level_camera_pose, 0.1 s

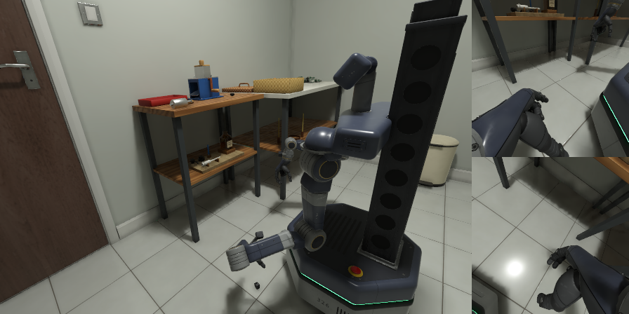R 268 651 1178, 27 88 -40, -70 46 54, 59, tips 15 10 124, 24 84 125, 6 84 125, -10 40 66, -21 39 60. L 40 737 694, 52 81 25, 45 -1 -89, 72, tips 15 12 123, 15 -105 124, 6 -44 74, -10 -40 66, -22 -39 59. Base. Camera 950, -2 37 93, 100 6 0
R567663544527588460430546554059t500500500i500500500m500500500r500500500l500500500 L510684424552581525545499411072t500500500i500500500m500500500r500500500l500500500 B500500500

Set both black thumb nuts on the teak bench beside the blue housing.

R567663544527588460430546554060 L510686423552581525545499411069t500496501i500506501l500500499
